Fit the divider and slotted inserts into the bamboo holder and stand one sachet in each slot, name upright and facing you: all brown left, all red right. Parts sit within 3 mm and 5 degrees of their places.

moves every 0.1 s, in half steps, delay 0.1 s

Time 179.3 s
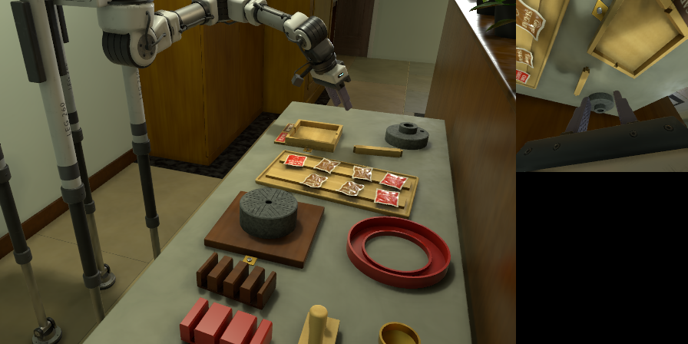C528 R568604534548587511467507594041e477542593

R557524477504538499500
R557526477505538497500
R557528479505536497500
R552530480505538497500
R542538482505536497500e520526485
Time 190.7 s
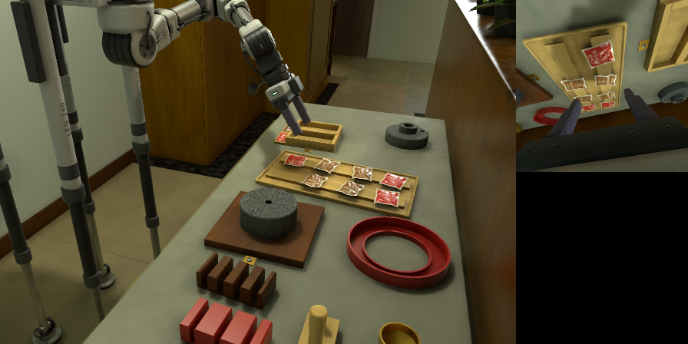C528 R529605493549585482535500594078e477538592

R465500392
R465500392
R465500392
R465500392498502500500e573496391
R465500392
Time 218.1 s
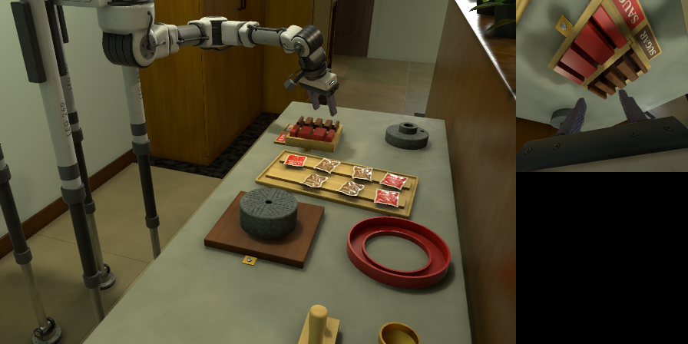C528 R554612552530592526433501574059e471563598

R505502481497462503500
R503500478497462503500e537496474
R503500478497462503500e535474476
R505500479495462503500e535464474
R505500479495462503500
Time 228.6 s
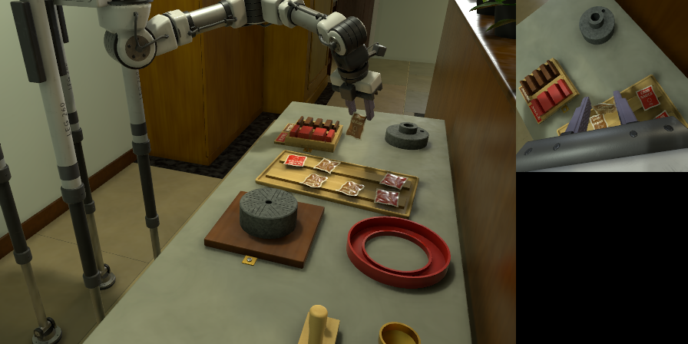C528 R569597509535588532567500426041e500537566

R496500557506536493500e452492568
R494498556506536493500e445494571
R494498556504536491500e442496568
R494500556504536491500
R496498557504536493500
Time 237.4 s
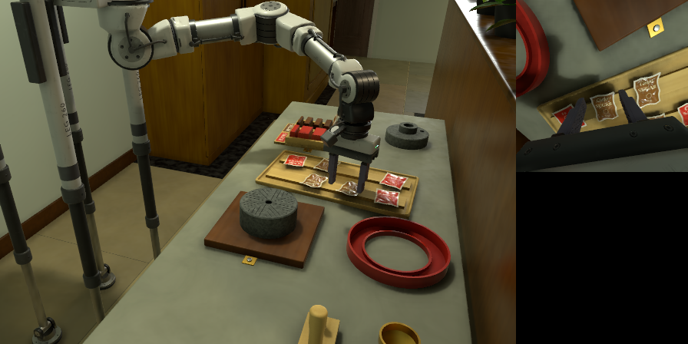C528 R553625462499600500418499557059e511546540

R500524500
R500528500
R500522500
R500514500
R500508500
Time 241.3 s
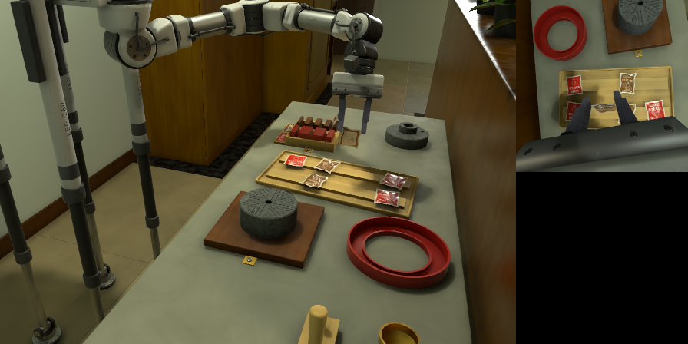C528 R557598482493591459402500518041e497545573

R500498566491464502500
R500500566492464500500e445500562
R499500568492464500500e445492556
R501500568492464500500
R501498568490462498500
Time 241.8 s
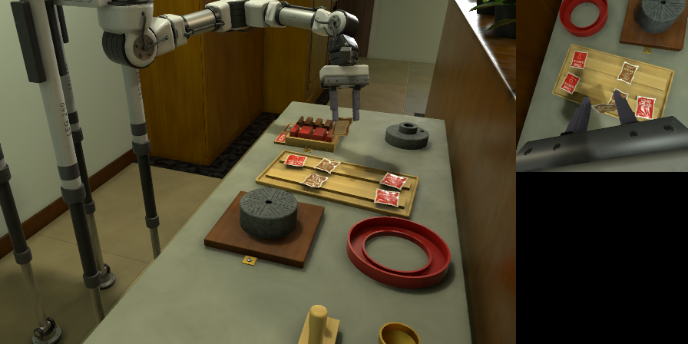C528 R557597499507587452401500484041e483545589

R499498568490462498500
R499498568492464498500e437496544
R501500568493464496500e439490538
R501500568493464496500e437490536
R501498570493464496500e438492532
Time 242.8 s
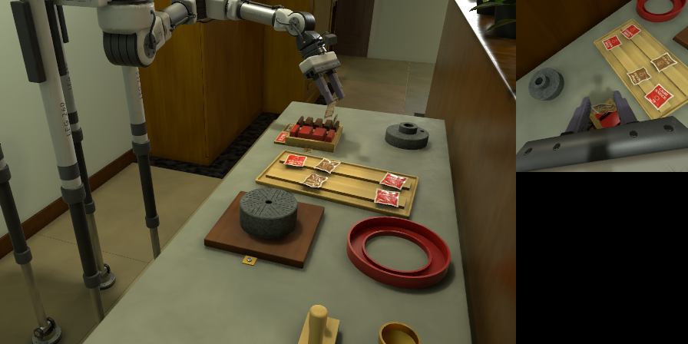C528 R557597536547578458434500425041e451541607

R500500572496464493500e451472508
R500504572496464493500e455474505
R500518566496464493500e464482503
R500532556498468493500
R499542535499480496500
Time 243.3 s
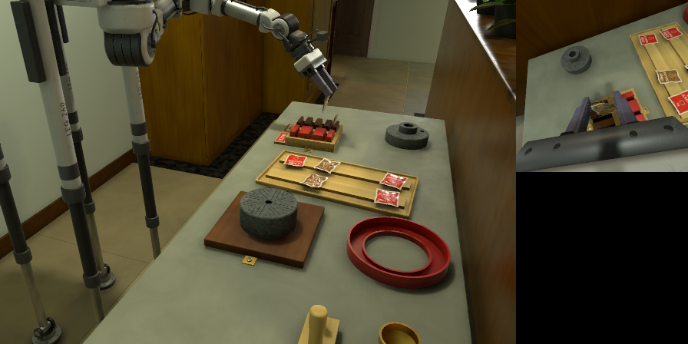C528 R558599555563573473461500408041e440536608

R499544514
R499528504
R501510502
hold
hold
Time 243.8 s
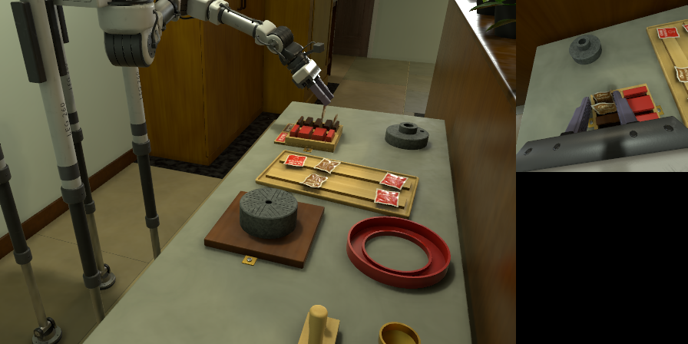C528 R558606558566572477467500406041e440540609

hold
R500502502505506497500
R499506504511510497500
R503510503509508498500
R506510500
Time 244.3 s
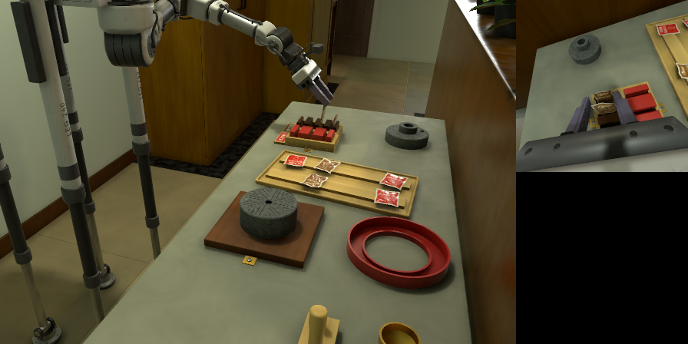C528 R557607558566572477463505407041e440540609

R507510498e511504499
R505510497e506502500
R500512500499500496500e495508503
R493516502498500493500
R491516504498500493500
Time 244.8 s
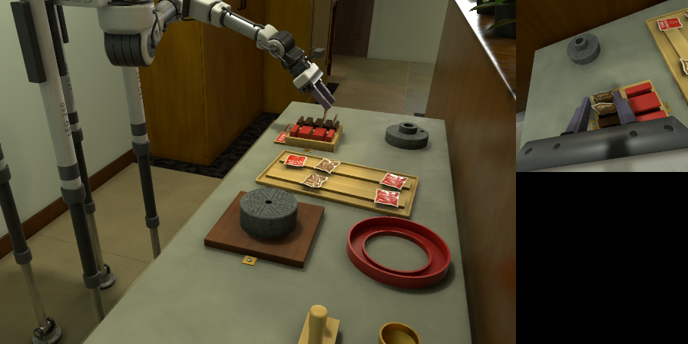C528 R558610558567570477462506408041e441542609

R489516503498500493500
R491516502
R496516501499500498500
R500514500
R500512502
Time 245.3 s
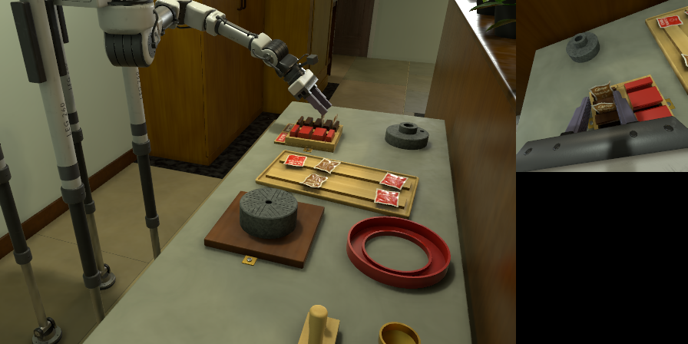C528 R556614558570567475462505408041e438548611

hold
hold
hold
R500500498500500500518
hold
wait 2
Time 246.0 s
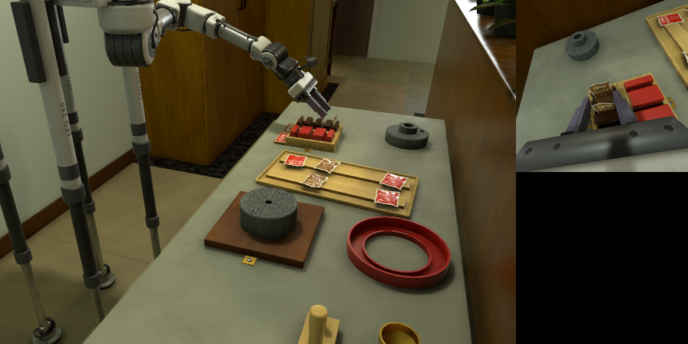C528 R556615558570567475462505408041e438549611

hold
hold
hold
hold
hold
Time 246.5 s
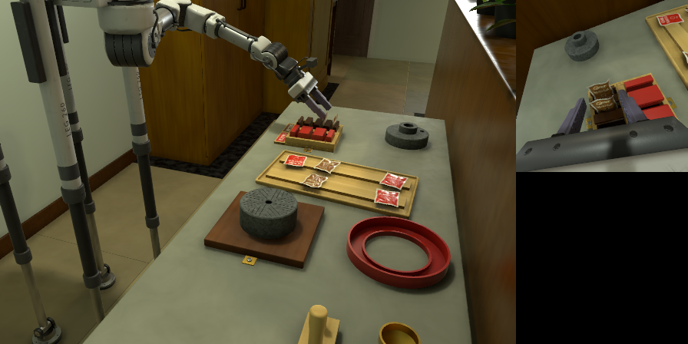C528 R556615558570567475462505408059e438549611

hold
R500480498501496502500
R500464492503490505500
R500472475503480511500
R499490463504472516500
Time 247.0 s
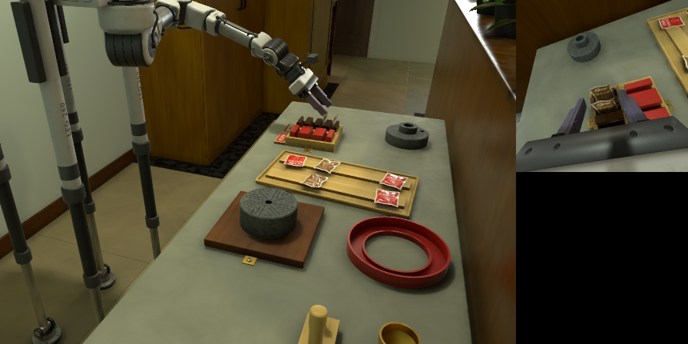C528 R556611557569569480467506406059e440546610

R501500457504468517500e562488485
R499502456503466519500e574484477
R497502454501466521500e577484474
R497504454499466520500e578484468
R497504454499466520500
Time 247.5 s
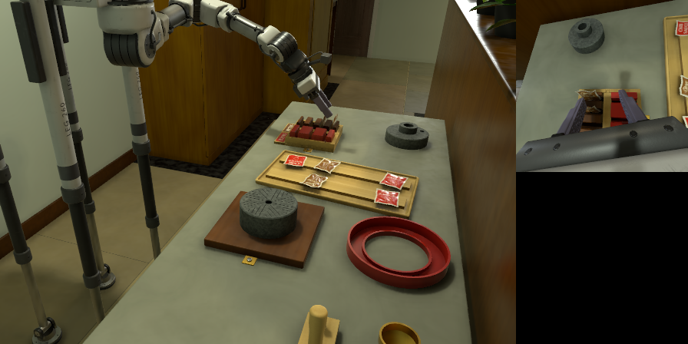C528 R556611546559581501495505400059e458543604

R498502452499468520500
R496502451497468520500
R496502451495468519500
R496502451493468519500
R496502451491466518500e559498455
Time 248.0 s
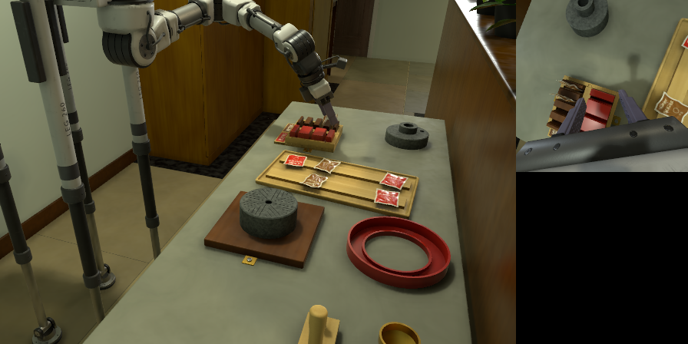C528 R555611533541590514524504403059e477542593

R496502450491466518500
R496502450492468516500
R494502449490468516500
R496502450488468515500
R496504450486466515500e536512464
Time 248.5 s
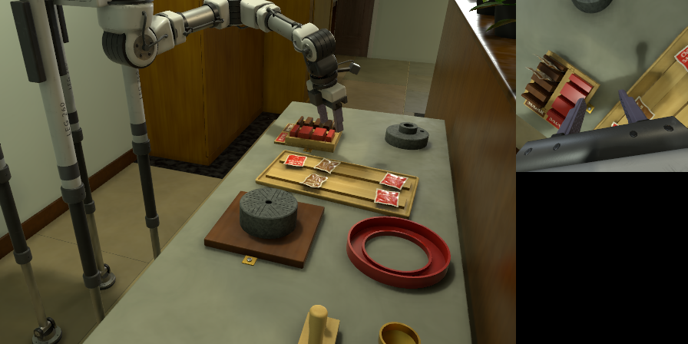C528 R554612520521596516552503414059e489544582

R496508450486466515500e534514463
R498518452486468513500e528520470
R499526456484468513500
R498534467485468511500
R498540477485470509500
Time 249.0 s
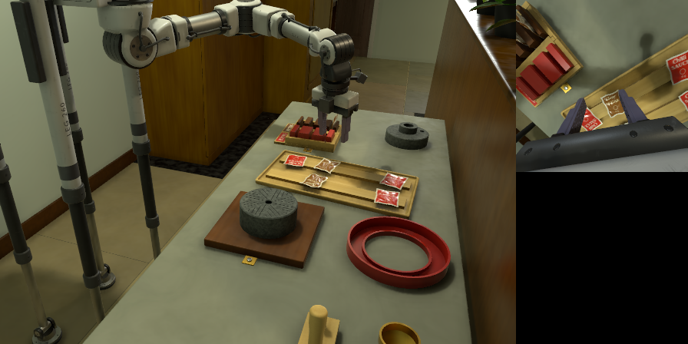C528 R553616508505600507575501434059e496550575

R497542487488478505500
R500536494493488504500
R500522498496494501500
R500508498498498500500
hold
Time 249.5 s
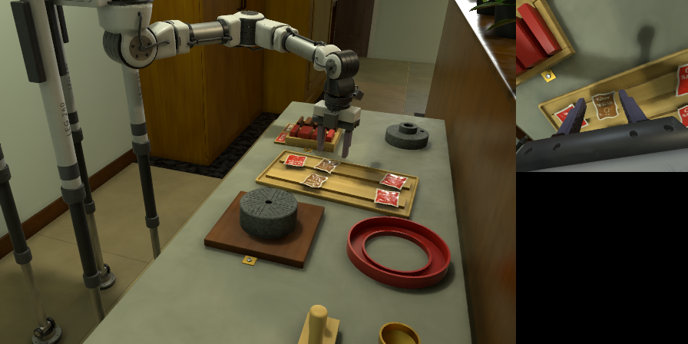C528 R552624505500600500584500446059e496556575

hold
hold
R502514500
R502526500e503510497
R502530500500500502500e503508497
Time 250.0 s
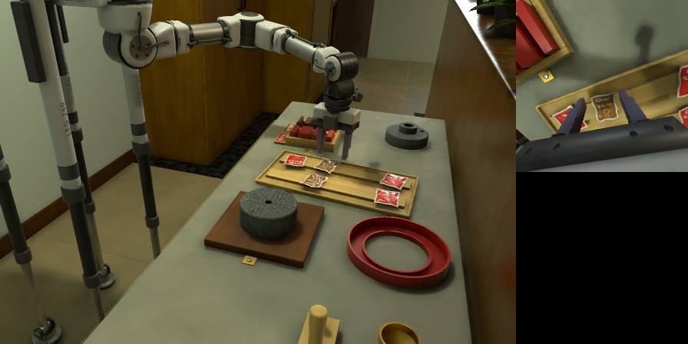C528 R553627505500600500584500445059e496557575

R502524500
R500516500
R500508500
R500504500
hold
hold
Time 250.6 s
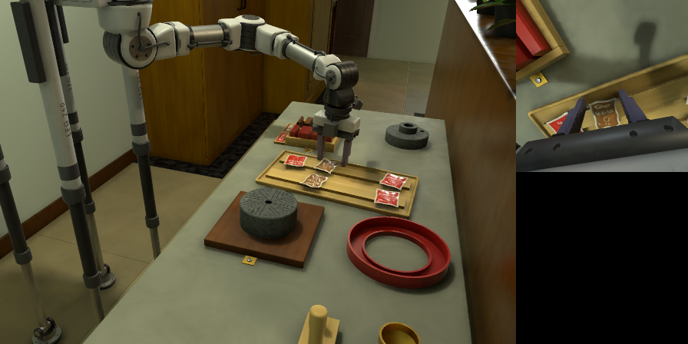C528 R553631505500600500584500445059e497559575

R500502500
R500500500500500500482
R500500500500502500500
hold
hold
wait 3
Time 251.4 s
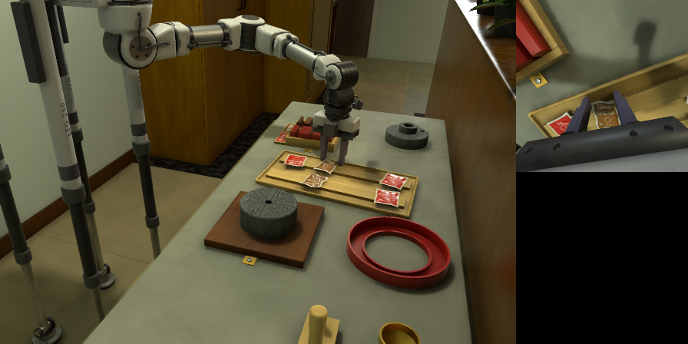C528 R553631505500600500583500445041e497559575

hold
R498492500515500491500
R499482498527498482500
R498472493534498478500
R496470493532500479500
R493468488524500486500e517458467
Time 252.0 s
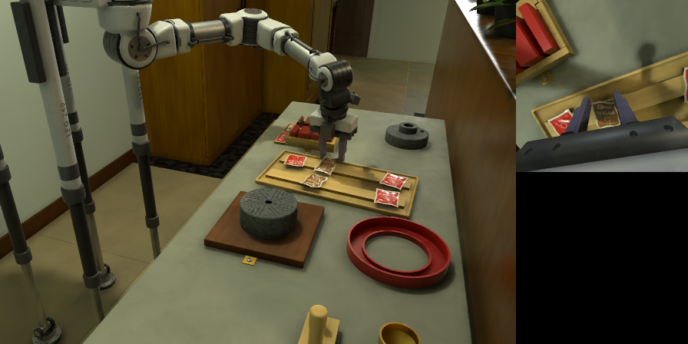C528 R552626504512598519584500445041e500550569

R491464485513500491500e510464476
R490460483505500497500
R487458484
R489452485
R492452490
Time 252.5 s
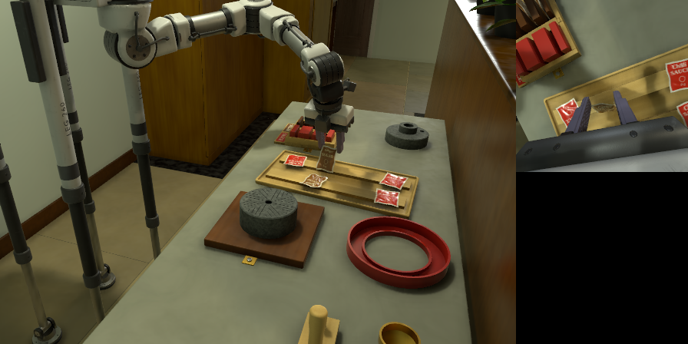C528 R550616501517595527584500445041e501543565

R498468493
R499488498
hold
hold
hold
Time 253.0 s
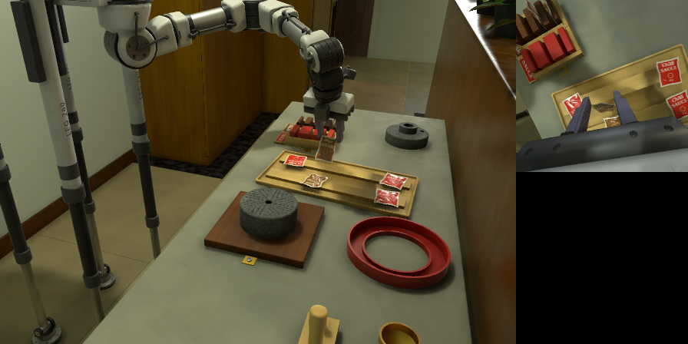C528 R549611499517595527584500445041e501541565

R501484502502506499500e496482501
R502464507505516497500
R502450517508524494500
R503450530508530494500
R503458544508534492500
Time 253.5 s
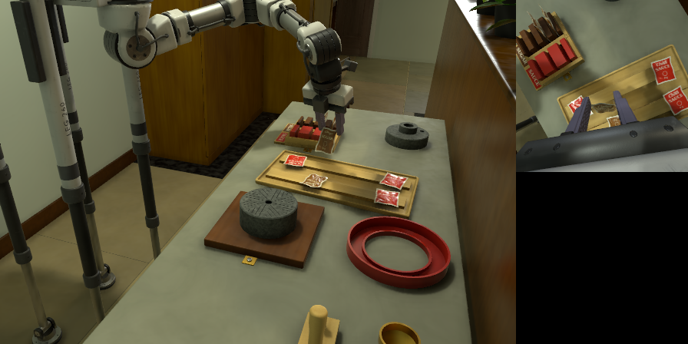C528 R549603502524593528576500435041e498535568

R502470556508534492500e454474552
R503482563508534492500e446478561
R503494563506534491500e443490562
R502498565506534491500e438498565
R500498564507534489500e435500562
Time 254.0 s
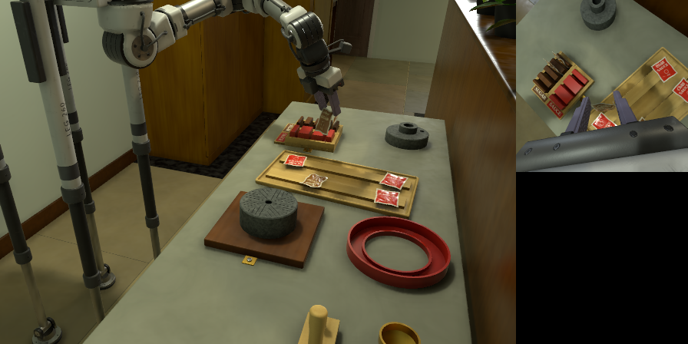C528 R550597517539589523552500414041e484531584

R500498564505534489500e429504560
R501500562505536489500e423508561
R503500563505536489500e420512556
R501498562502534490500e416514553
R501498562501534490500e414518548
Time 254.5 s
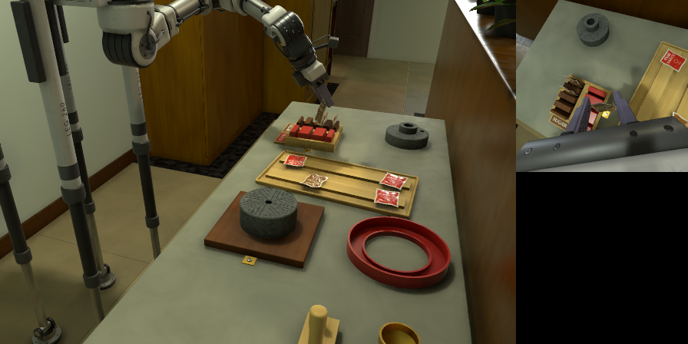C528 R551597534554583512521500402041e463533599

R501498562501534488500
R501500562501534488500
R499498562501534488500
R499498562501536490500
R499504560499536489500e428520517
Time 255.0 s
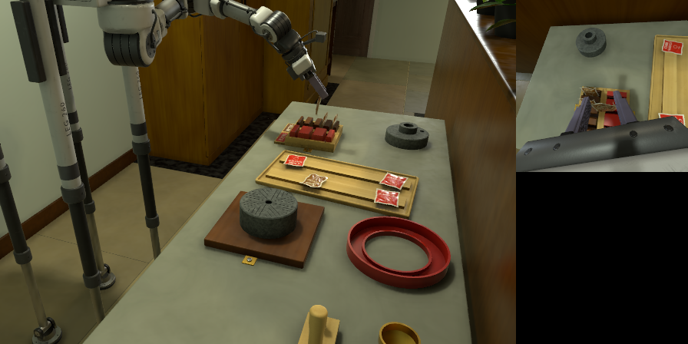C528 R551597550563577494490500401041e441540609

R499520551499534489500
R499534543499528489500
R499542527500518494500
R499542512
R500528502
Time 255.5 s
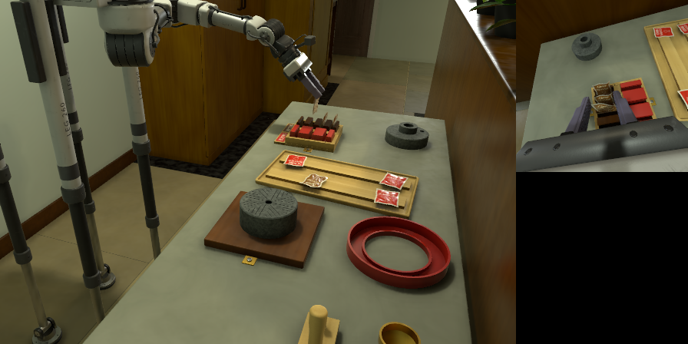C528 R551604560565572477467500406041e431549612

hold
hold
hold
hold
R497502505504488499500
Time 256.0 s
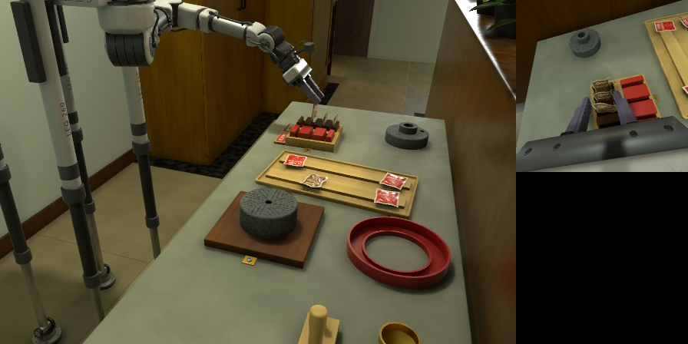C528 R551606560565572477467500406041e431550612

R496504507507478498500e500492500
R501506504
R506510500502494499500
R506512500
R505512497
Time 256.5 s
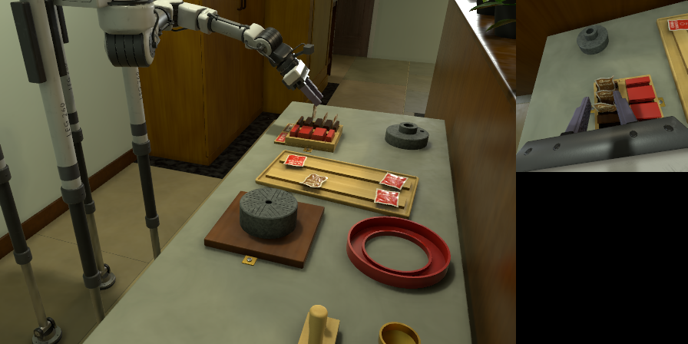C528 R551608561568572487477504403041e433550612

R500514500499500498500
R496514501498500493500
R491516504496500491500
R489516501496500491500
R491516502
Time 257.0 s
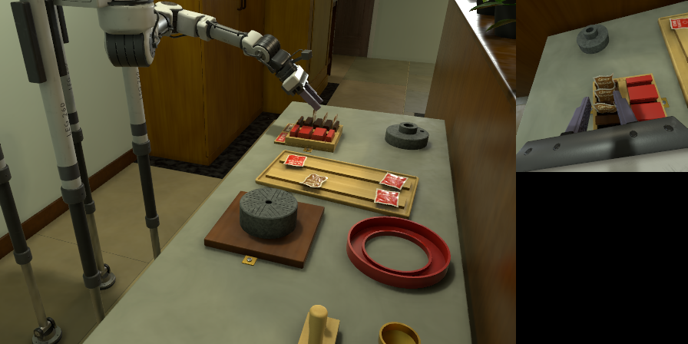C528 R550611561572568485477503403041e429557612

R496516501
R500514502
R500510500
R500506500
hold
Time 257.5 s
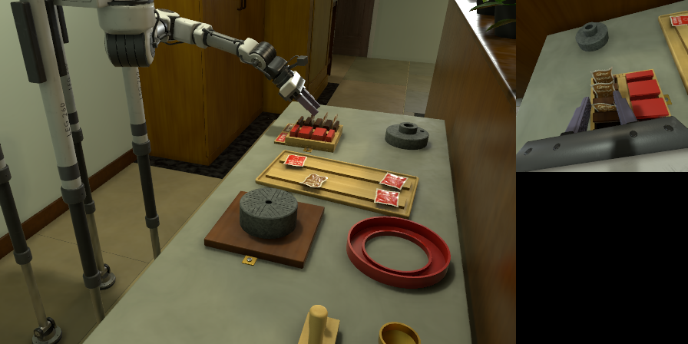C528 R549615561573567485477503403041e428560612

hold
hold
R500500500500500500518
hold
hold
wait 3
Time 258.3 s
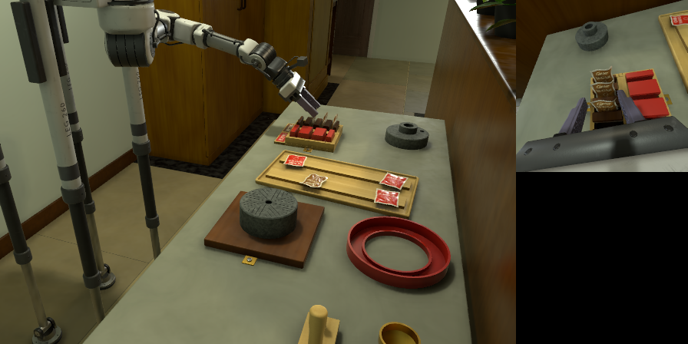C528 R549615561573567485477503403059e428560612

hold
hold
hold
hold
R500480494500504500500
